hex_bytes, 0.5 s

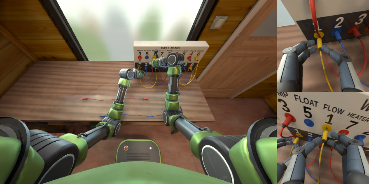R 124 467 604, -6 54 84, 94 -25 24, 17, tips 0 -11 146, 12 28 147, -12 19 147. L 16 572 602, 11 55 83, 97 13 -21, 15, tips 0 5 143, 12 -29 146, -12 -26 149. Base. Head 0 56. Camera 638, 0 83 55, 100 0 0

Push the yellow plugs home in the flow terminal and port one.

7FB7FF7FB80080D7FCDBB8007B58018007878008007E37F27F57FE7F87F380480CEDD80080080080088D80480080E804800800800800800
